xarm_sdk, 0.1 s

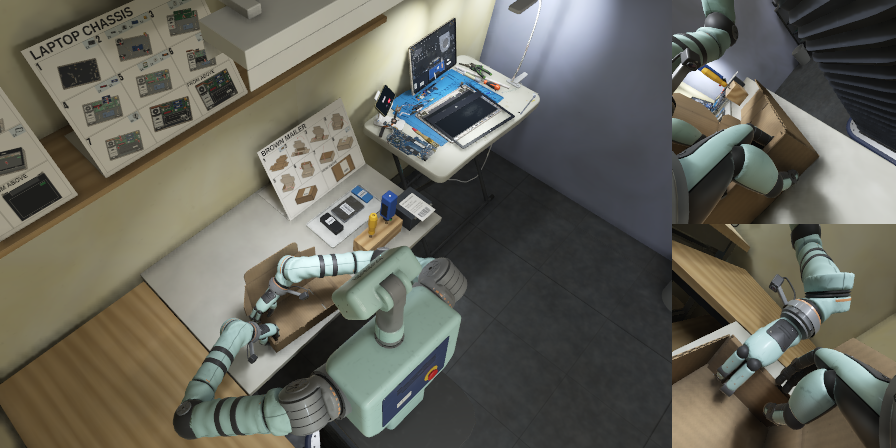R 445 97 77, 2 21 -98, 7 98 21, 24, tips 13 21 104, 18 58 106, 4 57 104. L 389 122 23, 0 3 -100, 4 100 3, 6, tips 13 -33 103, 18 -50 105, 3 -51 104. Base. Camera -245 435 1597, 43 -40 -81, -68 -74 1
right.set_servo_cartesian([444.9, 97.4, 77.3, 168.0, 0.5, 175.7])
right.set_gripper_position(258)
right.move_thumb(13.0, 20.6, 104.0)
right.move_index(18.0, 58.5, 105.6)
right.move_middle(3.8, 56.8, 103.8)
left.set_servo_cartesian([389.0, 121.7, 23.4, 178.5, 0.2, 177.8])
left.set_gripper_position(59)
left.move_thumb(12.9, -32.6, 102.7)
left.move_index(18.1, -50.3, 105.1)
left.move_middle(3.4, -51.3, 103.9)
base.move(0.0, 0.0, 0.0)

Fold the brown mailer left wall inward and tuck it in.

right.set_servo_cartesian([444.7, 95.3, 65.6, 170.1, 0.0, 175.8])
right.set_gripper_position(282)
right.move_thumb(13.1, 20.7, 104.0)
right.move_index(17.8, 56.6, 105.4)
right.move_middle(3.7, 62.8, 108.6)
left.set_servo_cartesian([389.9, 122.2, 20.7, 178.6, -0.1, 177.8])
left.set_gripper_position(0)
left.move_thumb(14.9, -47.6, 96.7)
left.move_index(17.1, -41.3, 102.1)
left.move_middle(4.1, -47.4, 102.0)
